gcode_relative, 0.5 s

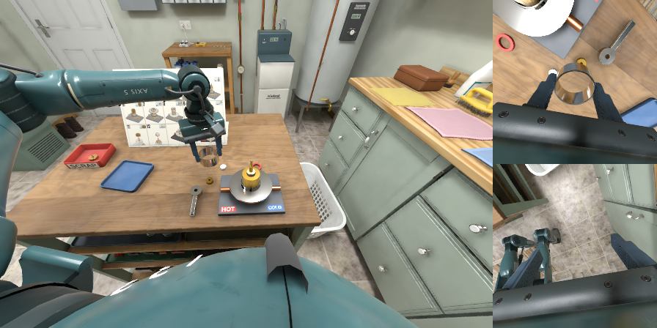R 311 -439 256, 0 0 -100, 0 -100 0, 110. L 462 192 122, -1 0 -100, -55 83 1, 58. Base. Head 10 46. Camera 109 14 468, 69 12 -72, 17 -99 0

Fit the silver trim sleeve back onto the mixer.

T2 G91 G1 X-25.2 Y-83.7 Z65.3 A0.3 B-0.2 C2.0 S48.3
